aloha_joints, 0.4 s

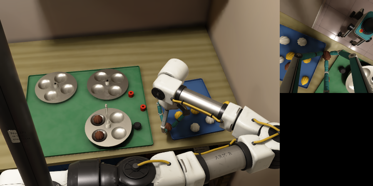R joints 81 81 -81 134 85 -89 -38, 431 -356 59, 0 0 -100, -2 100 0, 29, tips 0 -21 199, 18 10 199, -19 11 199. Torso joints 294. Base. Camera -328 -182 1164, 64 -6 -76, -8 -100 1
[1.415, 1.407, -1.409, 2.340, 1.485, -1.547, -0.662, 0.17, 0.000, -0.021, 0.199, 0.018, 0.010, 0.199, -0.019, 0.011, 0.199, 0.294, 0.000, 0.000, 0.000]

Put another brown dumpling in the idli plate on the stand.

[1.494, 1.173, -1.439, 2.437, 1.514, -1.613, -0.161, 0.08, 0.000, -0.016, 0.198, 0.012, 0.007, 0.198, -0.013, 0.008, 0.198, 0.293, 0.000, 0.000, 0.000]
